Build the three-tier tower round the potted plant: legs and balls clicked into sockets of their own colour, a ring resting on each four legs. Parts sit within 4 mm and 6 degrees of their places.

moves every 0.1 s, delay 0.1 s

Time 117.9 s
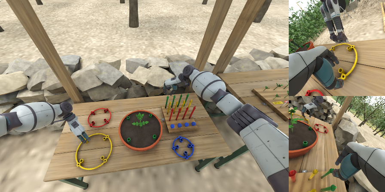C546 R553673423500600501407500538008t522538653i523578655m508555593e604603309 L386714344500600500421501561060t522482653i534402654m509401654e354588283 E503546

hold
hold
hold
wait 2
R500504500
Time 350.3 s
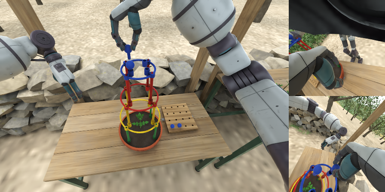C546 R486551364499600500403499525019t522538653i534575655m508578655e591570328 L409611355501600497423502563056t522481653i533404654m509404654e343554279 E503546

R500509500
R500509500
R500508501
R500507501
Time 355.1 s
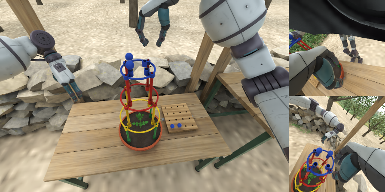C546 R515552371499600500403499525033t521531653i534584654m509584654e609572320 L409610355501600498423502563056t522481653i533404654m509404654e342554279 E503546

R544535510
R541539509
R540541509
R537544508
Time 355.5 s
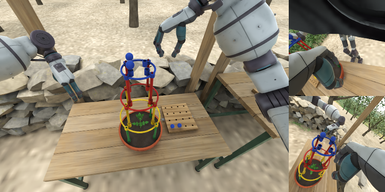C546 R532567375499600500403499525033t521531653i534584654m509584654e620582310 L409610355501600498423502563056t522481653i533404654m509404654e343554279 E503546

R535546507
R531548505e522520473
R528550504e520519473
R525552503
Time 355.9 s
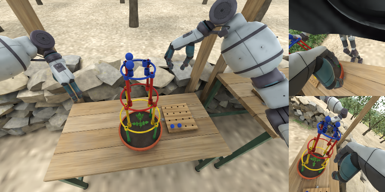C546 R546586378499600500403499525033t521531653i534584654m509584654e629590299 L409610355501600497423502563056t522481653i533404654m509404654e343554279 E503546

R523553503
R520554502
R518555500
R515555499
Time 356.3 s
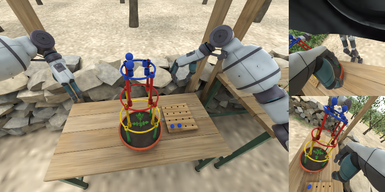C546 R554608378500600500403500525033t521531653i534584654m509584654e634599289 L409610355501600497423502563056t522481653i533404654m509404654e343554279 E503546

R513556498
R511556498
R509557497
R508557497
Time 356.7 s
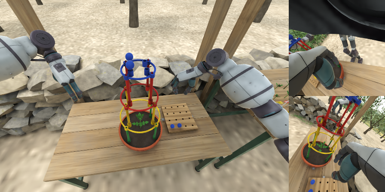C546 R559632378500600500403500525033t521531653i534584654m509584654e635607280 L409610355501600498423502563056t522481653i533404654m509404654e343554279 E503546

R506557496
R506557495
R506557495
R507557494
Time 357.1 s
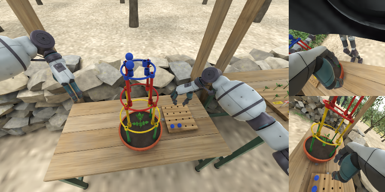C546 R562655376500600500403500525033t521531653i534584654m509584654e634615273 L409610355501600497423502563056t522481653i533404654m509404654e343554279 E503546

R508556494
R510556495e497513486
R511556495
R513556495
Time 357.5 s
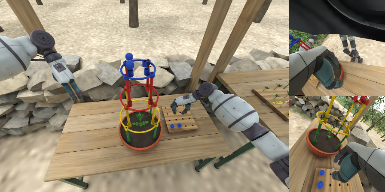C546 R566678374500600500403500525033t521531653i534584654m509584654e632621268 L409610355501600498423502563056t522481653i533404654m509404654e343554279 E503546

R515555495
R516549497
R516542497
R513529499
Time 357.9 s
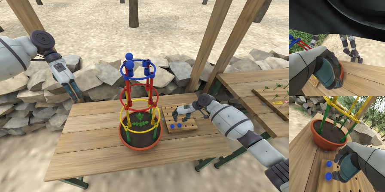C546 R572699372500600500403500525033t521531653i534584654m509584654e629626264 L409610355501600497423502563056t522481653i533404654m509404654e343554279 E503546

R508519499
R503508499
hold
hold
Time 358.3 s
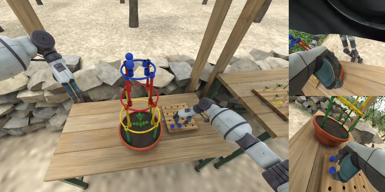C546 R575704372500600500403500524033t521531653i534584654m509584654e628627264 L409611355501600497423502563056t522481653i533404654m509404654e343554279 E503546

hold
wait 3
R500504501
R500509501
R500515500
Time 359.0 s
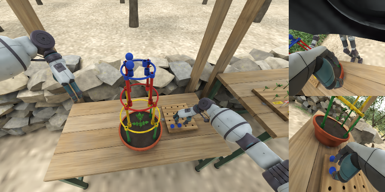C546 R575705372500600500403500525033t521531653i534584654m509584654e627628264 L409611355501600497423502563056t522481653i533404654m509404654e343554279 E503546

R500518500
R500516500
R500512501
R500506501
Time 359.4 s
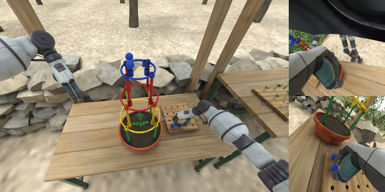C546 R575711372500600500403500525033t521531653i534584654m509584654e625630265 L409611355501600497423502563056t522481653i533404654m509404654e343554279 E503546

R500503500
hold
Rt500505500i500497500m500497500
Rt500506500i500496500m500495500
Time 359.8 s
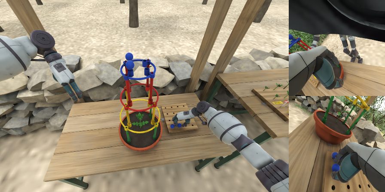C546 R575713372500600500403500525032t521532653i534584654m509584654e624630265 L409611355501600497423502563056t522481653i533404654m509404654e343554279 E503546

Rt500506500i500496500
Rt500505500i500495500m500495500
Rt500500499i500495500m500501500
Rt500502499i499500500m500499500
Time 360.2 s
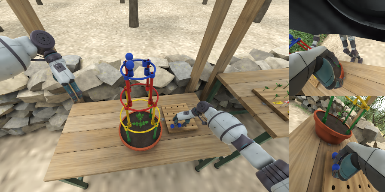C546 R575713372500600500403500525024t521535654i534579655m509580655e624630265 L409611355501600497423502563056t522481653i533404654m509404654e343554279 E503546

Rt501514496i499496498m500494497
Rt503526493i498491497m499488496
Ri499489497
Rt502523493m499489496
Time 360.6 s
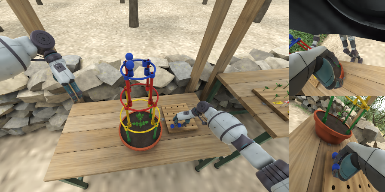C546 R575713372500600500403500525021t522539653i533579654m509580655e624630265 L409611355501600497423502563056t522481653i533404654m509404654e343554279 E503546

R500497500
R500491500t502523492i498489496m500488495
R500479500i498488496
R499466500t503525492i498487496m499487495
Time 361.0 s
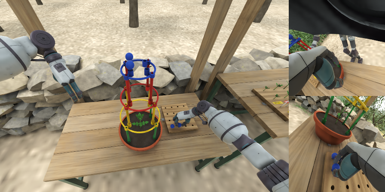C546 R575709372500600500403500525020t521539653i534579654m509579654e626629264 L409611355501600497423502563056t522481653i533404654m509404654e343554279 E503546

R497455499t503526491m499486495e518484498
R494447498t503528490i498486496m499486494
R490444496t503531489i498485495m499485494
R487444495t503532488i497484495m499484493
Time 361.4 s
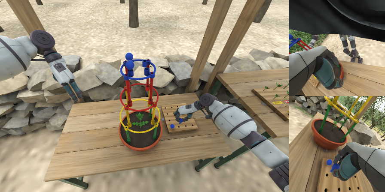C546 R572688371501600501403500525019t521539653i534578654m508579654e633622264 L409611355501600497423502563056t522481653i533404654m509404654e343554279 E503546

R486444495
R485443495t504531488
R486444494
R486444494
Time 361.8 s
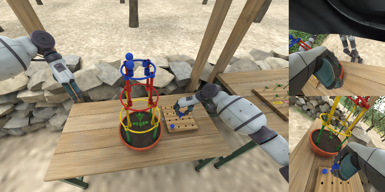C546 R566665369501600501403500525019t521540653i534578655m508579654e638616265 L409611355501600497423502563056t522481653i533404654m509404654e343554279 E503546

R487444495
R487444495
R486443495
R486444494
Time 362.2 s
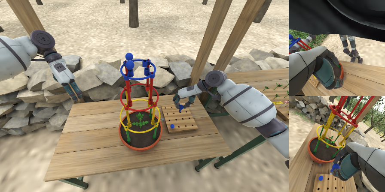C546 R561642367500600501403500525019t521540653i534578655m508579655e640610269 L409611355501600497423502563056t522481653i533404654m509404654e343554279 E503546

R486444494e503482516
R486444494
R486443495
R486444494
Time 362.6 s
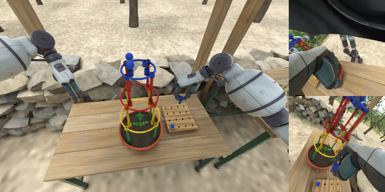C546 R555618364500600501403500525019t521540653i534579655m508579655e641603276 L409611355501600497423502563056t522481653i533404654m509404654e343554279 E503546

R485444494
R484444494
R483445494
R482445494
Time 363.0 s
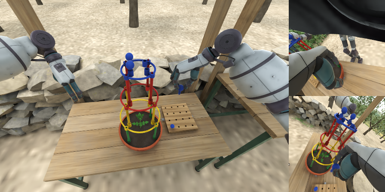C546 R548595362500600501403500525019t521540653i534578655m508579655e638596285 L409611355501600497423502563056t522481653i533404654m509404654e343554279 E503546

R480446494
R479446493
R477447493
R475448492
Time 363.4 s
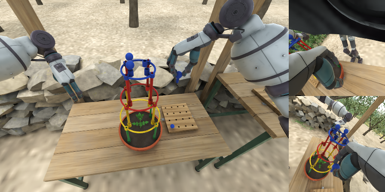C546 R540573359500600500403500525019t521540653i534579655m508579654e633586297 L409611355501600497423502563056t522481653i533404654m509404654e343554279 E503546

R471450492i497483494
R468453492
R462459491500500500500
R455467489
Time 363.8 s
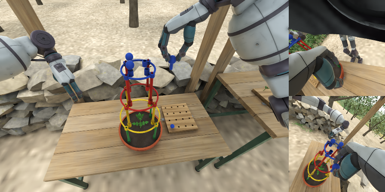C546 R526553355500600500403500525019t521540653i533578655m508579654e623575310 L409611355501600497423502563056t522481653i533404654m509404654e343554279 E503546

R452479489
R453493490
R462503493
R474506496
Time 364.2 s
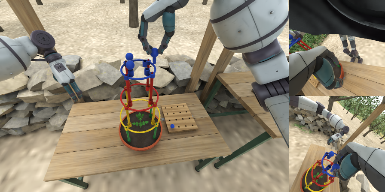C546 R508549351500600500403500525019t521540653i533578655m508579654e611571319 L409611355501600497423503563056t522481653i533404654m509404654e343554279 E503546

R487503498
R496502499
hold
hold
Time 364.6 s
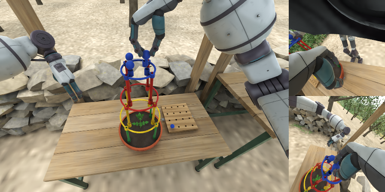C546 R504550351500600500403500525019t521540653i533578655m508579654e608571320 L409611355501600497423502563056t522481653i533404654m509404654e343554279 E503546

hold
hold
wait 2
R501503500
R502506500
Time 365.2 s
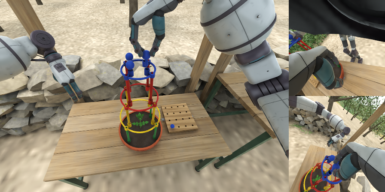C546 R504550351500600500403500525019t521540653i533578655m508579654e609572320 L409611355501600497423502563056t522481653i533404654m509404654e343554279 E503546

R501508499
R500508499
R500508500
R500508500
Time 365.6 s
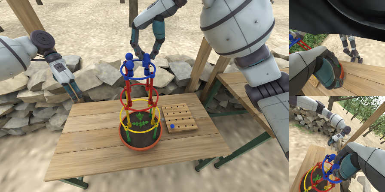C546 R505554351500600500403500525019t521540653i533578655m508579654e609574319 L409611355501600497423502563056t522481653i533404654m509404654e343554279 E503546

R500507500
R501507500
hold
hold
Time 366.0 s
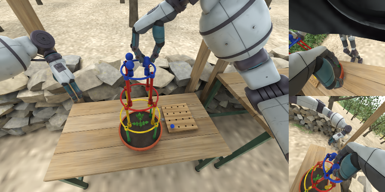C546 R505556351500600500403500525019t521540653i533578655m508579654e610576318 L409611355501600497423502563056t522481653i533404654m509404654e343554279 E503546

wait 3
R500500500
hold
hold
R501504500
R501509499t504530489i497482494
R501513499
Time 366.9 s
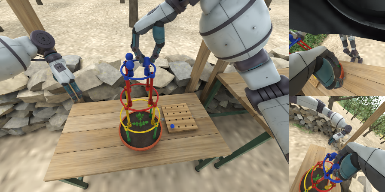C546 R505557351500600500403500525019t521540653i533578655m508579654e611577318 L409611355501600497423502563056t522481653i533404654m509404654e343554279 E503546

R501514499
R501514500
R500518500t505532488i498484495
hold
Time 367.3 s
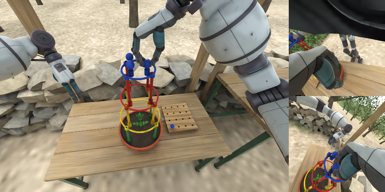C546 R505560351499600501403498525019t520539653i533578654m508579654e612579317 L409611355501600498423502563056t522481653i533404654m509404654e343554280 E503546

R500517501
hold
hold
R500512501
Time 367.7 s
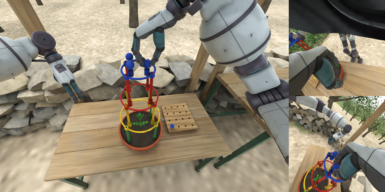C546 R505560351498600501403498525019t520539653i534578654m508579654e612579317 L409611355501600497423502563056t522481653i533404654m509404654e343554280 E503546

R500508501
R500503501
R500499500t503525492i498488497m500488496
R500499500t501508498i499496499m500496499
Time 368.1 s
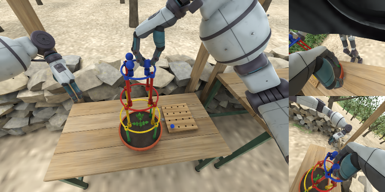C546 R505559350499600500403499525019t520539653i534578655m508579654e611578317 L409611355501600497423502563056t522481653i533404654m509404654e343554279 E503546

Rt499500500i500500499m500500499
R500499499t500499500i500501500m500501500
Ri500501500m500501500
Rt500500499i500501500m500501500
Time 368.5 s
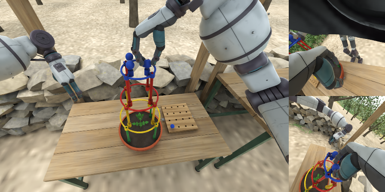C546 R505558350500600501403499525023t520537653i534580655m508580654e611577317 L409610355501600498423502563056t522481653i533404654m509404654e343554279 E503546

Rt500497500i500503500m500503500
Rt500493500i500505500m500507500
Rt501494500m501506500
Ri500502500m501503500
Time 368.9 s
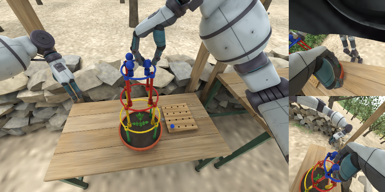C546 R505558350500600500403500525033t520532653i534584655m508586654e611577317 L409610355501600498423502563056t522481653i533404654m509404654e343554279 E503546

Rt501499500m501499500
R500495501
R501488501
R506476502
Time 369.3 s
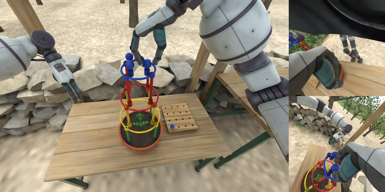C546 R505556350500600500403500525034t521531653i534585655m509585654e611576318 L409610355501600498423502563056t522481653i533404654m509404654e343554279 E503546

R514470505
R527474509
R538489512
R545508514
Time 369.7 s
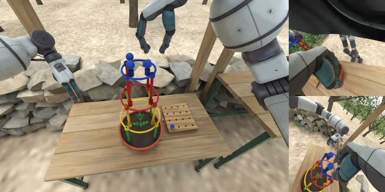C546 R515547354500600501403499525034t521531653i534585655m509585654e615570317 L409611355501600497423502563056t522481653i533404654m509404654e343554279 E503546

R546523515
R542536515
R535544513
R528550511
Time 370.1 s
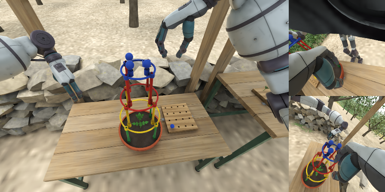C546 R532560359499600500403499525034t521531653i534585655m509585654e626579306 L409610355501600498423502563056t522481653i533404654m509404654e342554279 E503546

R523552509
R520554507
R518556506
R515557506
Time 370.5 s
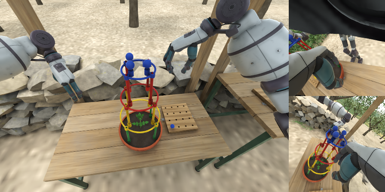C546 R541582362500600500403500525034t521531653i534585655m509585654e633590295 L409610355501600498423502563056t522481653i533404654m509404654e343554279 E503546

R512557506
R511557505
R510558505
R508558504
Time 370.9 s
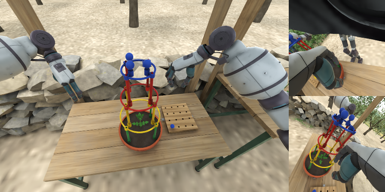C546 R546605365500600500403500525034t521531653i534585655m509585654e636600285 L409611355501600498423502563056t522481653i533404654m509404654e343554279 E503546

R507558503
R507558503
R507558503
R506558503
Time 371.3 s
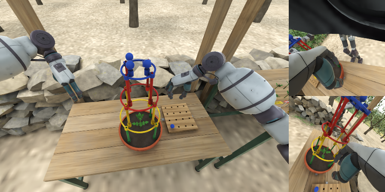C546 R549629366500600500403500525034t521531653i534585655m509585654e636608277 L409611355501600498423502563056t522481653i533404654m509404654e343554279 E503546

R506558503
R505558503
R505558502
R506558502
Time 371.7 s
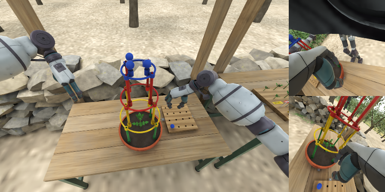C546 R551653367500600500403500525034t521531653i534585655m509585654e635616271 L409611355501600498423502563056t522481653i533404654m509404654e343554279 E503546

R507558503
R507558503e493514491
R507558502
R508558502
